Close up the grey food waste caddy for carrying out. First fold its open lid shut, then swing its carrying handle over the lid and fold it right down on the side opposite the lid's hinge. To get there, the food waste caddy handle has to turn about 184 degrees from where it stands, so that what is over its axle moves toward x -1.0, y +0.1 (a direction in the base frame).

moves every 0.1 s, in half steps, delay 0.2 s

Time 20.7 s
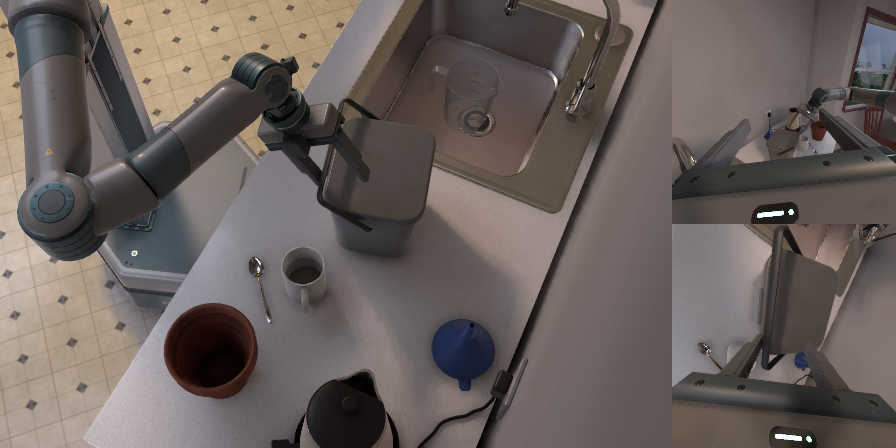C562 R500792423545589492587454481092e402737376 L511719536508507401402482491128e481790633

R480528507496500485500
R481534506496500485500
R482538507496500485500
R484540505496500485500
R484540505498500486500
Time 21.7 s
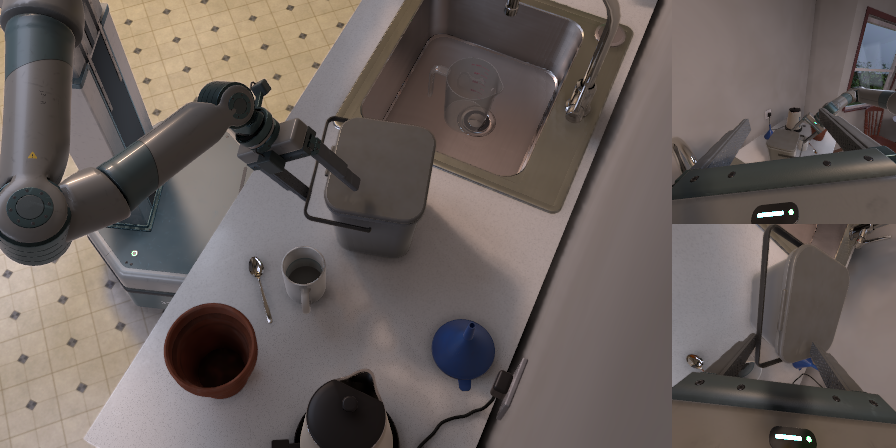C562 R495804424560579489577439483101e392738375 L511719536508507401402482491128e481790633

hold
hold
R485488506500500500527
R474476508499500502500
R466452509501500508500
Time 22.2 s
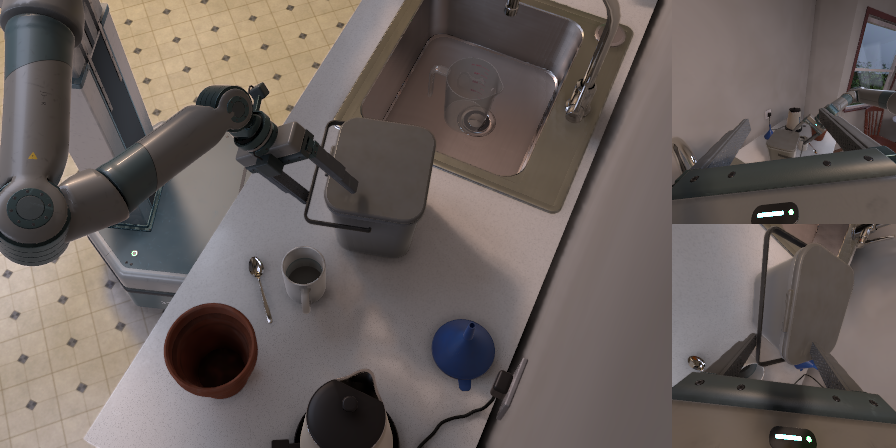C562 R494806425560579489577439483101e391738375 L511719536508507401402482491128e481790633

R466428509504500518500
R470402510505500526500
R474386508507500530500
R478378509508498533500e544476501
R481380508507498530500e552478504
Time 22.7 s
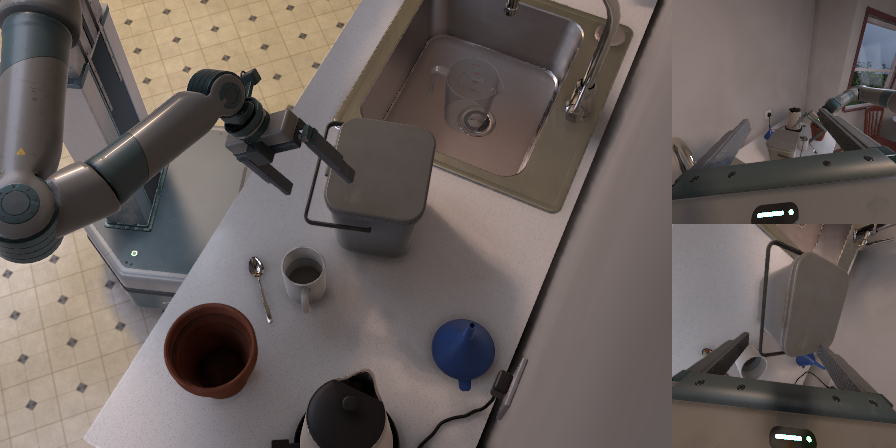C562 R489797425555583490581444482128e390734375 L511719536508507401402482491128e481790633

R486396509505498526500e559482504
R488420509504500521500
R492450507
R495472504
hold
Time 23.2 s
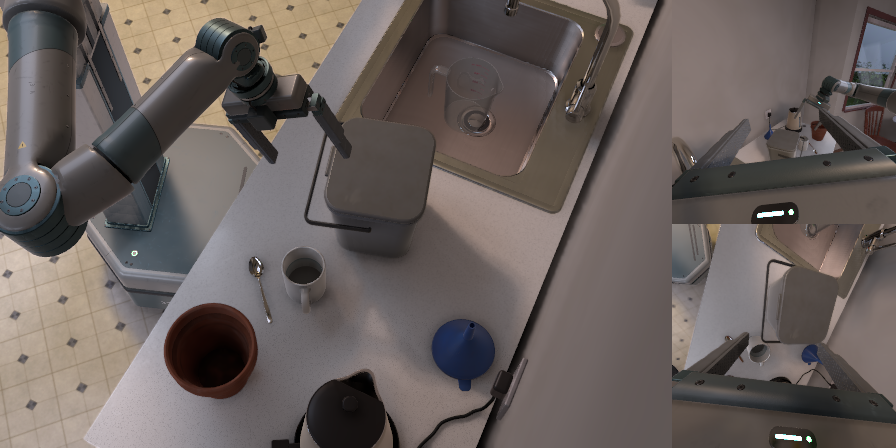C562 R486776426538592494590461481128e398730375 L511720536508507401402482491128e481790633

hold
hold
hold
hold
hold
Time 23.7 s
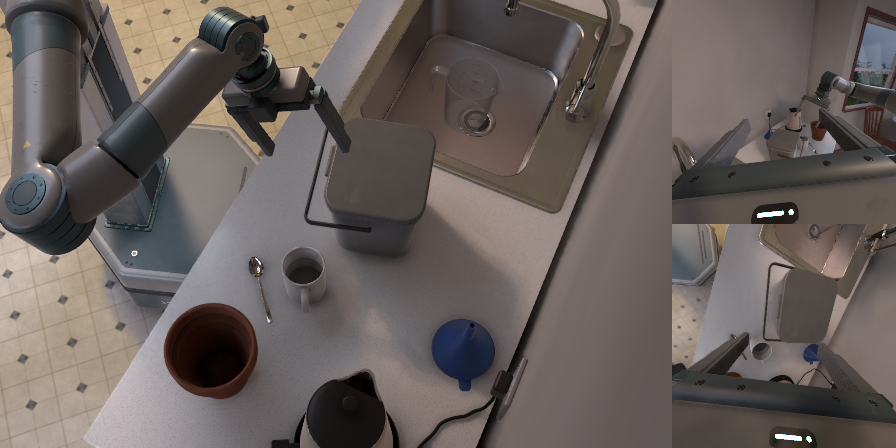C562 R485773426535593494591464480128e400729375 L511719536508507401402482491128e481790633

hold
hold
hold
hold
hold
